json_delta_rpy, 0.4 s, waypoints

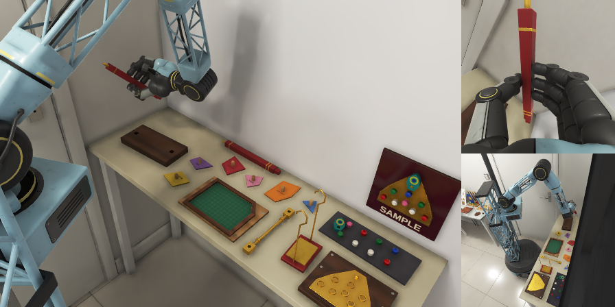R 733 44 1022, 37 90 -23, 73 -13 67, 13, tips 0 -39 180, 30 -3 168, 0 -3 169, -30 -3 169. Camera -355 -544 1635, 77 19 -61, 25 -97 1

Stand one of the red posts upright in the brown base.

{"arm": {"position": {"x": 8.9, "y": 16.3, "z": -34.9}, "rotation": {"roll": 17.5, "pitch": 21.8, "yaw": 9.2}, "grip": 0.00, "thumb": {"thumb_x": 0.0, "thumb_y": 18.3, "thumb_z": -3.1}, "index": {"index_x": 0.0, "index_y": -9.8, "index_z": -6.4}, "middle": {"middle_x": 0.0, "middle_y": -10.2, "middle_z": -6.2}, "ring": {"ring_x": 0.0, "ring_y": -10.1, "ring_z": -6.2}}}
